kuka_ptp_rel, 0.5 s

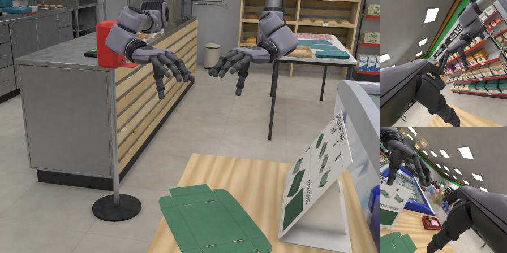R joints 37 -6 61 60 -60 -69, 683 -19 400, 31 50 -81, 43 68 59, 96, tips 15 -12 123, 26 105 124, 5 106 125, -16 106 122, -40 102 103. L joints 13 -1 98 50 -56 -49, 602 114 401, 44 -39 -81, -60 54 -59, 96, tips 15 12 123, 26 -105 124, 5 -106 125, -16 -106 122, -40 -102 103. Torso joints 768. Base. Camera 1730 220 693, -92 -17 -35, -19 98 3

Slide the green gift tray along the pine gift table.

R: PTP_REL {A1 0.05, A2 0.01, A3 -0.06, A4 0.02, A5 0.01, A6 -0.03}
L: GRIP(73.3)
L: SET_thumb({thumb_x 58.9, thumb_y -58.0, thumb_z -12.6})
L: SET_index({index_x 3.1, index_y -25.8, index_z -14.3})
L: SET_middle({middle_x 0.0, middle_y -22.3, middle_z -5.0})
L: SET_ring({ring_x -1.0, ring_y -14.0, ring_z -5.0})
L: SET_little({little_x -1.0, little_y -5.0, little_z -3.0})
